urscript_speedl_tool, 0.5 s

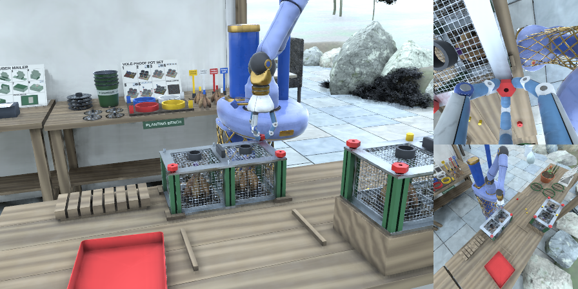R 142 420 1298, 1 100 0, 52 0 85, 24, tips 0 -20 145, 18 10 146, -17 10 146. Base. Camera 584, -1 33 94, 100 3 0

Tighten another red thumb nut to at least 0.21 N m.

speedl(in_tool([0.000, 0.000, -0.001, 0.00, 0.00, 0.11]), a=5)
rq_move(183)
set_thumb([0.000, -0.025, 0.005])
set_index([0.027, 0.016, 0.005])
set_middle([-0.027, 0.014, 0.005])
set_base([0.000, 0.000, 0.000])
